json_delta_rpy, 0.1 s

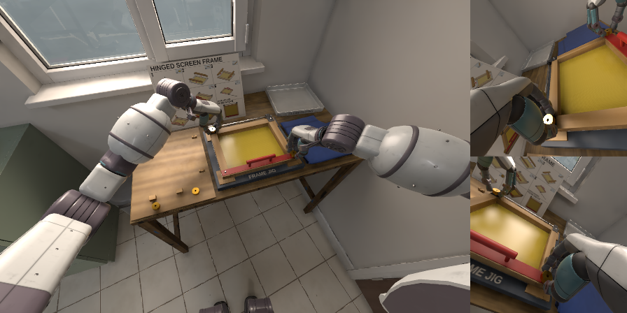R 585 -310 79, 0 0 -100, 100 6 0, 14, tips 16 41 152, 35 77 155, 8 73 153. L 765 18 78, 1 2 -100, -53 85 1, 20, tips 24 -39 153, 33 -78 155, 9 -79 155. Base. Head -8 54. Camera 185 -9 641, 59 -8 -80, -13 -99 0

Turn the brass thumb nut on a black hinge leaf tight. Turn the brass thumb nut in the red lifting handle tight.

{"right": {"grip": 0.00, "thumb": {"thumb_x": 2.2, "thumb_y": -0.2, "thumb_z": -0.8}, "index": {"index_x": -0.6, "index_y": -2.0, "index_z": -0.7}}, "left": {"position": {"x": 0.0, "y": -0.3, "z": -0.3}, "rotation": {"roll": 0.2, "pitch": 0.0, "yaw": -10.4}, "grip": 0.03}}
